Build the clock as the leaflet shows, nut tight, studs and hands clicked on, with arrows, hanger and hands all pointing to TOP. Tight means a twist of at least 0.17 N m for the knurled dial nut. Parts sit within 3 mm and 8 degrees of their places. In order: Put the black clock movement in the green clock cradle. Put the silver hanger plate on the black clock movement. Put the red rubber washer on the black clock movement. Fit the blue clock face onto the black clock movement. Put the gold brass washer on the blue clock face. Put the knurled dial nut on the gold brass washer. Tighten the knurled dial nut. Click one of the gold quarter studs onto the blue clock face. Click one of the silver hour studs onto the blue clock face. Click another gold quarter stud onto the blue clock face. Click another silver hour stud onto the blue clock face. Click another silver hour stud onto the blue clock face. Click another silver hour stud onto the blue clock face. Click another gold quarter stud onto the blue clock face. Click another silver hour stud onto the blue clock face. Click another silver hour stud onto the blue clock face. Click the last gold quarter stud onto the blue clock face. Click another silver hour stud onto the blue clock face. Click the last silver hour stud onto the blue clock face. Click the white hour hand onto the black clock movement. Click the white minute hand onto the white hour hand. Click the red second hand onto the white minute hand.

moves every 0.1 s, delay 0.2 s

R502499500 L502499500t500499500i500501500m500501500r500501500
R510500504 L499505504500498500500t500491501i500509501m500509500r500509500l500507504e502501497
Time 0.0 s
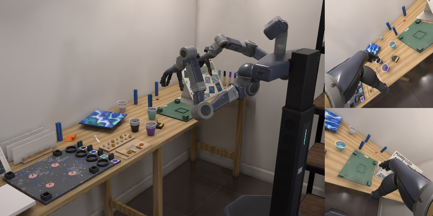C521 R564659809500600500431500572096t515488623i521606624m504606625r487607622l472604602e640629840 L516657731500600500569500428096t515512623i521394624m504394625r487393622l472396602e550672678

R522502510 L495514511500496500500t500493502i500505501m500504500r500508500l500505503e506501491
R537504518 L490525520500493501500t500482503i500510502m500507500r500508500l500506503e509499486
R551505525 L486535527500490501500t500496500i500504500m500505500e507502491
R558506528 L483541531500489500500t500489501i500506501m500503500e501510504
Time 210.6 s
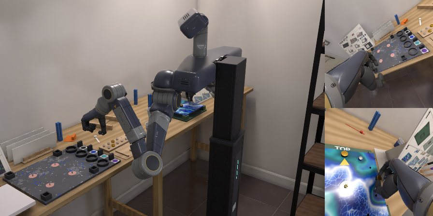C521 R546721847500600500475500597007t517531607i518560608m507545565r490542558l478541553e583674750 L431666597500600500588500452015t517474607i517432608m506456574r490460566l479461560e486674547

R500503499
R500503499
hold
hold
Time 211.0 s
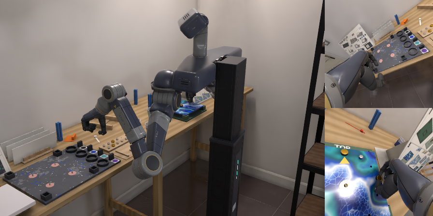C521 R546723847500600500475500597007t517531607i518560608m507545565r490542558l478541553e583675750 L431666597500600500588500452015t517474607i517432608m506456574r490460566l479461560e486674547

hold
R501501499
R501503499
R501503499
R500504499t500502499
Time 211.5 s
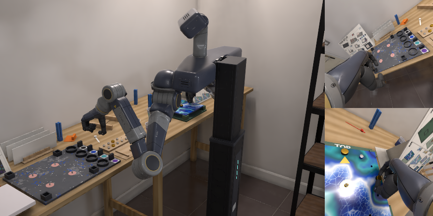C521 R546724847500600500475500597007t517531607i518560608m507545565r490542558l478541553e583675750 L431666597500600500588500452015t517474607i517432608m506456574r490460566l479461560e486674547

Rt500503498i501494497m500500499r500501499l501500499
Rt500504498r500501498
Ri501493497m500500498l500501499
Rt500505498l500501499
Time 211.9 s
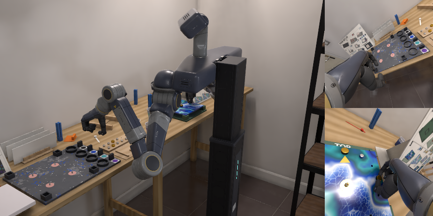C521 R546725847500600500475500597006t517531606i518560608m507545564r490543557l479541552e583675750 L431666597500600500588500452015t517474607i517432608m506456574r490460566l479461560e486674547

Rt500504498i501494498
R501501499t500501499i500498499m500500501l500499500
R501500499t500499500i500501500
Rt500497501i500502500
R501497500t500496502i500504500
R500484499t500496500i500504500
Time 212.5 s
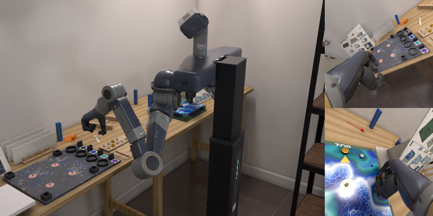C521 R546725847500600500475500597007t517531606i518561608m507545564r490543556l478541551e583675750 L431666597500600500588500452015t517474607i517432608m506456574r490460566l479461560e486674547

R498469496500499500500t500498499i499504500m500499502r500499502l501500501
R491460485500497500500t500500499m500499505r500499504l501498503e511494499
R480460471500495500500m500500506l501499505e512498495
R470475458500494500500m500500506r500499506l500499503e508508488
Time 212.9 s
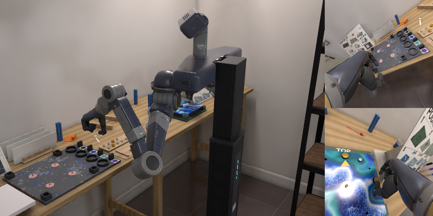C521 R545716846500600500474500597014t517527607i518566608m507544565r490542557l478541552e584674750 L431666597500600500588500452015t517474607i517432608m506456574r490460566l479461560e486674547

R464492450500494500500m499500505l500500502e502517483
R461500447499495500500r500499504l500500502e498520482
R461502446499494500500e495519483
R461503446499494500500m500500501r500500502l500500502e493518484
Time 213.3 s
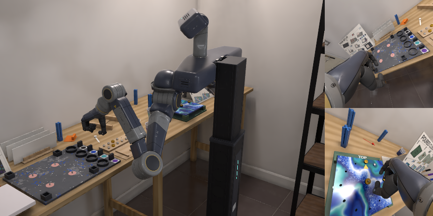C521 R531707827500600501466499594013t517527607i517567608m506544573r490541564l478539556e588677745 L431666597500600500588500452015t517474607i517432608m506456574r490460566l479461560e486674547

R461503446499494500500r500500501e490516486
R461503446499494500500l500500502e488515488
R461503446499494500500e487513490
R461503447499494500500l501500501e485511493
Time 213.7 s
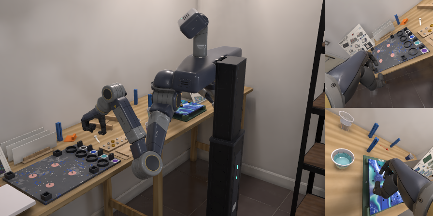C521 R516708807500600501459499591013t517527607i517567608m506543574r490541566l478539558e585685737 L431666597500600500588500452015t517474607i517432608m506456574r490460566l479461560e486674547

R461503447500495500500e483510495
R461503447500495500500e481509498
R462502447499494500500e478507500
R462502448499494500500e475505503
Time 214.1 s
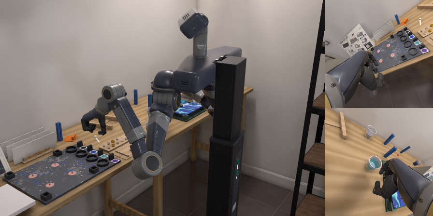C521 R496709780500600501451499587013t517527607i517567608m506543574r490540566l479539560e578691734 L431666597500600500588500452015t517474607i517432608m506456574r490460566l479461560e486674547

R462502448500494500500e472504505
R462503447500494501500e468502507
R462503447499494501500e465499508
R462502448499495500500e459497507
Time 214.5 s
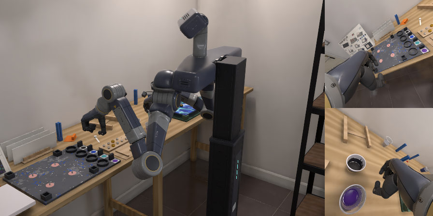C521 R479710757500600501443500582013t517527607i517567608m506543574r490540566l479539560e567693735 L431666597500600500588500452015t517474607i517432608m506456574r490460566l479461560e486674547

R462502448500495500500e455495505
R462503448500494500500e453493502
R463504450500494500500e454493498
R471514459500495501500e468497494
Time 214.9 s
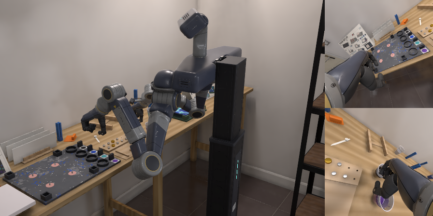C521 R461712733500600500436500577013t517527607i517567608m506543574r490540566l479539560e549692738 L431666597500600500588500452015t517474607i517432608m506456574r490460566l479461560e486674547

R480525471500496501500
R491526485499497501500
R498522495499498501500
R501513500
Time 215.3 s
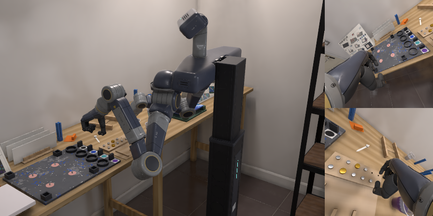C521 R449720717500600500431500573013t517527607i517567608m506543574r490540566l479539560e534690735 L431666597500600500588500452015t517474607i517432608m506456574r490460566l479461560e486674547

hold
hold
hold
hold
hold
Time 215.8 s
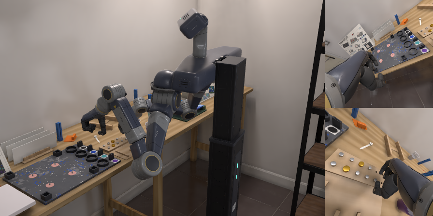C521 R449724717500600500431500572013t517527607i517567608m506543574r490540566l479539560e536692734 L431666597500600500588500452015t517474607i517432608m506456574r490460566l479461560e486674547

R502500502
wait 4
R502499500
hold
hold
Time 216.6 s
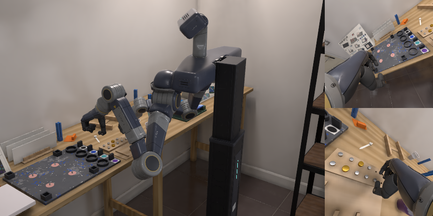C521 R449724717500600500431500572013t517527607i517567608m506543574r490540566l479539560e536692734 L431666597500600500588500452015t517474607i517432608m506456574r490460566l479461560e486674547

hold
R501508500
R502516500
R502516500
R502512500500499500500e502500500
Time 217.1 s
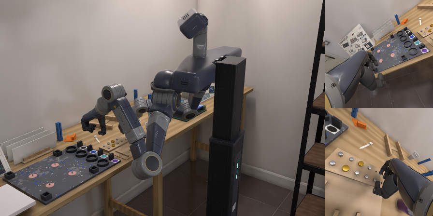C521 R449726717500600500431500572013t517527607i517567608m506543574r490540566l479539560e537693733 L431666597500600500588500452015t517474607i517432608m506456574r490460566l479461560e486674547

R502506501
R501501501
hold
hold
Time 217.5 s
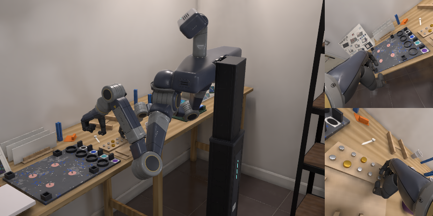C521 R450731717500600500430500571013t517527607i517567608m506543574r490540566l479539560e539694733 L431666597500600500588500452015t517474607i517432608m506456574r490460566l479461560e486674547

Rt500504500i500496500
Rt500505500i500495500
Ri500495500
Ri501495500
Rt500501500i501495500
Rt500501500i501494500
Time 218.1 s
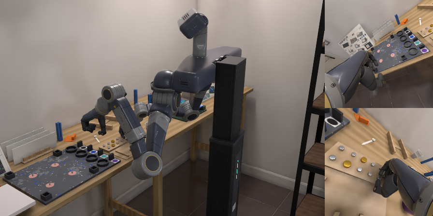C521 R450731717500600500430500571007t517532607i518563608m506543574r490540566l479539560e539694732 L431666597500600500588500452015t517474607i517432608m506456574r490460566l479461560e486674547

Rt500502500i500494500
Ri500499500
Rt500501499i500498498
Rt501503497i501495496m500500497r500500498l500500498
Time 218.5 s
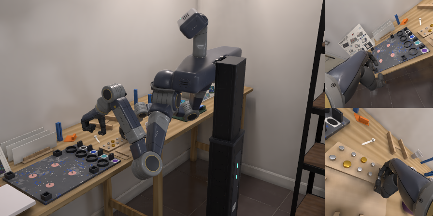C521 R450731717500600500430500571003t517533607i518557609m506543574r490540566l479539560e539694732 L431666597500600500588500452015t517474607i517432608m506456574r490460566l479461560e486674547

Rt501505497i501493496r500500497
R501497500m500500497l501500497
R501492500t500505498i501493497m500500497r500500497
R502481501500501500500m500500497r500500497l501500498
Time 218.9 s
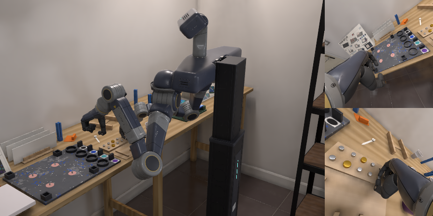C521 R450731717500600500430500571002t518534606i518557608m506544572r490540564l479539558e539694732 L431666597500600500588500452015t517474607i517432608m506456574r490460566l479461560e486674547

R503469503500503500500m500500497l500500498
R510460515500505500500m500500497r500500497l500500498
R519459529500506500500e505492514
R528472543500507500500m500500497r500500497l500501498e522497514
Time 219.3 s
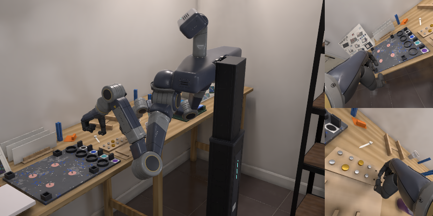C521 R450723718500600500432500573002t518534606i518557608m506544568r491540561l479539555e536692734 L431666597500600500588500452015t517474607i517432608m506456574r490460566l479461560e486674547

R534487553500507500500e535503507
R537494556500507499500e540505502
R537496555500508500500m500501498r499501499l500501498e538503499
R535497555501508500500e535502498
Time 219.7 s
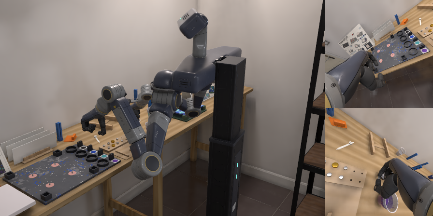C521 R461711735500600500439500579002t518534606i518557608m506544565r491540558l479540553e546691738 L431666597500600500588500452015t517474607i517432608m506456574r490460566l479461560e486674547

R535497555501507499500e530500498
R536496555500507500500r500501499l500501499e527498499
R536496555500508500500e524496500
R536497555501508500500e520494502
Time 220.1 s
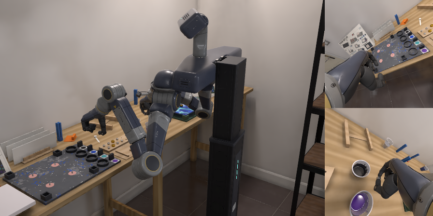C521 R477709760500600500449500586002t518534606i518557608m506545563r490541557l478541551e561692737 L431666597500600500588500452015t517474607i517432608m506456574r490460566l479461560e486674547

R536496555501507500500i502493496r500502499e518493505
R536496555500507500500e515491507
R536496555500508500500e513489509
R536497555501508500500e512488511
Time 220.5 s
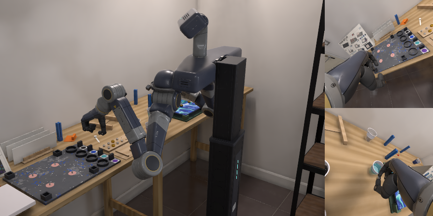C521 R492708785500600500459500591002t518534606i518557608m506545563r490542556l478542551e571690738 L431666597500600500588500452015t517474607i517432608m506456574r490460566l479461560e486674547

R536496555501507500500e510487513
R535496554500507500500e507485515
R535496554500508500500e505483516
R535496554501508500500e504481517
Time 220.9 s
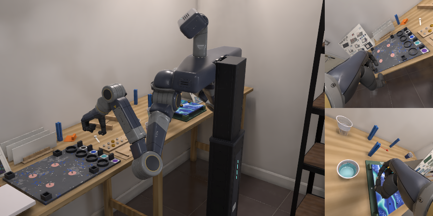C521 R508707809500600500469500595002t518534606i520557609m506545563r490543555l478542550e577685743 L431666597500600500588500452015t517474607i517432608m506456574r490460566l479461560e486674547

R535497554501507500500e501480518
R535501554501507500500e498480518
R533506551501507500500e494481517
R525520537501507500500e491490511
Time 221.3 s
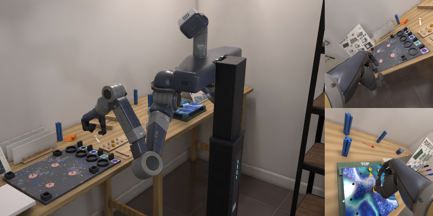C521 R524705834500600499481501598002t518534606i520557609m506545563r490543555l478542550e578676751 L431666597500600500588500452015t517474607i517432608m506456574r490460566l479461560e486674547

R515532522501506500500e490499503
R507532510501504500500e492505499
R501525501e495507497
R499514498
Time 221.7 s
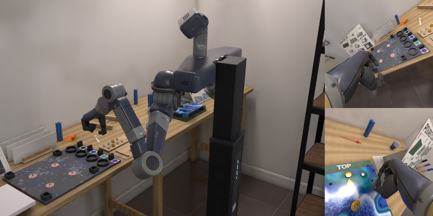C521 R535714851500600499491501600002t518534606i520557609m506545563r490543555l478542550e575671757 L431666597500600500588500452015t517474607i517432608m506456574r490460566l479461560e486674547

hold
hold
hold
hold
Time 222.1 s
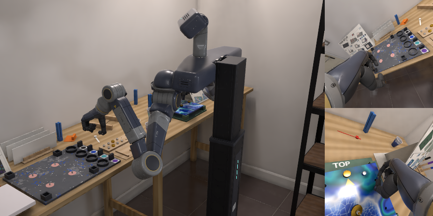C521 R535720852500600500492500600002t518534606i520557609m506545563r490543555l478542550e573672756 L431666597500600500588500452015t517474607i517432608m506456574r490460566l479461560e486674547

hold
R500500498
hold
R500499498
hold
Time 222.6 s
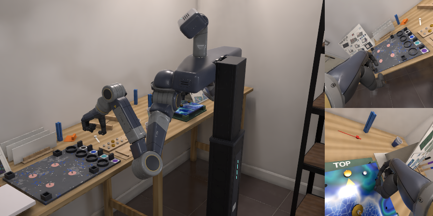C521 R535721852500600500492500600002t518534606i520557609m506545563r490543555l478542550e573673756 L431666597500600500588500452015t517474607i517432608m506456574r490460566l479461560e486674547

hold
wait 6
R502502500500501500500
R502505500
R501505499501501500500
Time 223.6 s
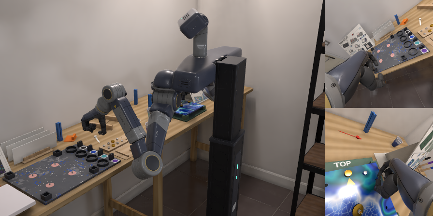C521 R535721852500600500492500600002t518534606i520557609m506545563r490543555l478542550e573673756 L431666597500600500588500452015t517474607i517432608m506456574r490460566l479461560e486674547

R501503499
R501502500t501505498i500492495
R501502500
R500501499
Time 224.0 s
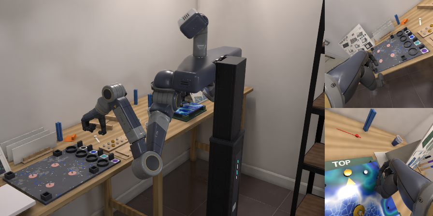C521 R535723852500600501494499600002t518534606i520557609m506545563r490543555l478542550e573674755 L431666597500600500588500452015t517474607i517432608m506456574r490460566l479461560e486674547

hold
hold
R501501499
R501503499
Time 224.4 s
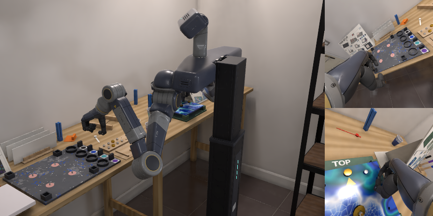C521 R535724852500600501494499600002t518534606i518557608m506545563r490543555l478542550e573674755 L431666597500600500588500452015t517474607i517432608m506456574r490460566l479461560e486674547

R500504499
R500504499
hold
hold
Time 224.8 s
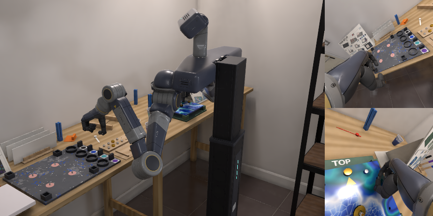C521 R536725852500600501494499600002t518534606i518557608m506545563r490543555l478542550e572674755 L431666597500600500588500452015t517474607i517432608m506456574r490460566l479461560e486674547

R500501499t500504499i501494497
R500499499t500501500i500498499
Rt500499500i500501500
R500497499t500498500i500502500
R500486499500498500500t500496500i499504500
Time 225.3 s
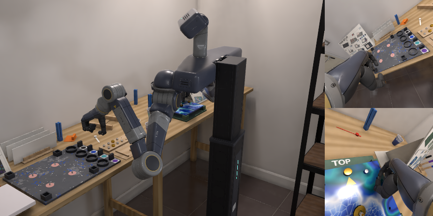C521 R535725852500600501494499600003t518533607i518557608m506545563r490543555l478542550e572674755 L431666597500600500588500452015t517474607i517432608m506456574r490460566l479461560e486674547

R498473496500496500500t500495501i499504499
R488470481500492500500t500495501i499508500m500499505r500498504l500498504
R476474465500488500500t499498500i499506500m500498507l500499503e512507490
R468485454499487500500m500498507r500498507l501498505e510512486
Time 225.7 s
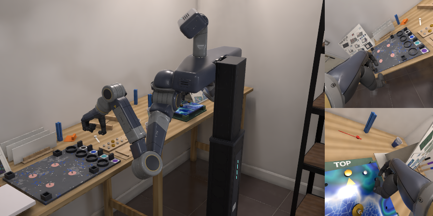C521 R535719851500600501491499600009t518529607i518561608m506545563r490543555l478542550e574673755 L431666597500600500588500452015t517474607i517432608m506456574r490460566l479461560e486674547

R464494449499486500500m500500506r500499504l500499502e505516483
R463498448499486500500m500501504l500500502e501517483
R463498449499486500500m500501503r500500502l500500502e499515485
R463498448499486500500e497514487
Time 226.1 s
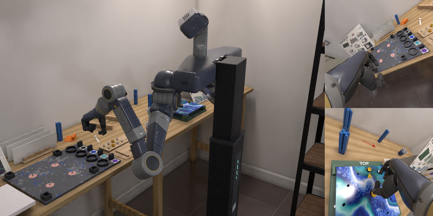C521 R521712833500600501472499596013t517527607i517567608m506542571r490541562l478540555e578679749 L431666597500600500588500452015t517474607i517432608m506456574r490460566l479461560e486674547

R463498448500486500500r500500502e496512489
R463498448500486500500r500500502l500500502e494510491
R463498448499486500500e492508493
R463499449499486500500e490506496
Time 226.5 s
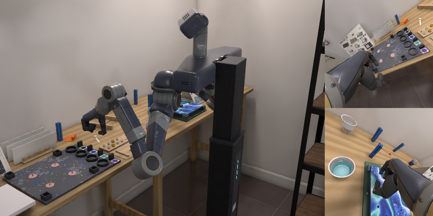C521 R505711810500600501452499588013t517527607i517567608m506543574r490541564l478540557e577685742 L431666597500600500588500452015t517474607i517432608m506456574r490460566l479461560e486674547

R464498449499486500500l501500501e488505498
R464498449499486500500e486504501
R463498449499486500500l501499501e484502503
R464498449499486500500e481501505
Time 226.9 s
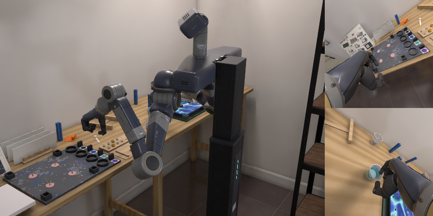C521 R488710788501600501434500576013t517527607i517567608m506543574r490541566l478540559e573688740 L431666597500600500588500452015t517474607i517432608m506456574r490460566l479461560e486674547

R464498449500486501500e479500506
R464498450500486501500e476498508
R464497450500486500500e472495509
R464497450499486500500e468494508
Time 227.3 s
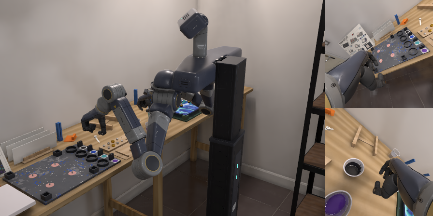C521 R472709765500600501420500560013t517527607i517567608m506543574r490541566l479539560e565689742 L431666597500600500588500452015t517474607i517432608m506456574r490460566l479461560e486674547

R464498450499487500500e465493507
R464498450500487501500e463492505
R464499449500486501500e462491502
R466505451500486501500e463492498
